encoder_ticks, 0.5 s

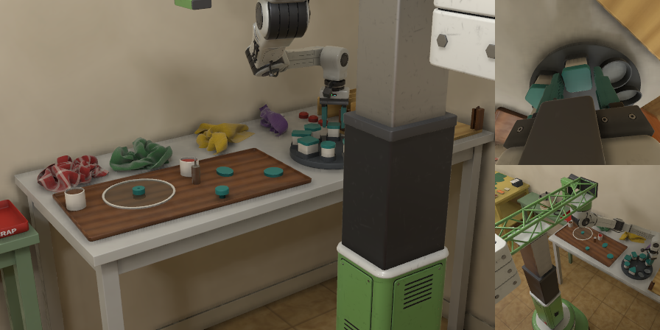R joints 18 60 77 55 -58 -83 -29, 705 -451 77, 0 0 -100, -67 -74 0, 51. Torso joints 577. Base. Camera -1069 922 810, 80 -47 -37, -51 -86 -3
2251,2733,2920,2672,1386,1103,1722,51,577,0,0,2048

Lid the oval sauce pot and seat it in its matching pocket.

2218,2743,2918,2737,1384,1062,1688,51,577,0,0,2048
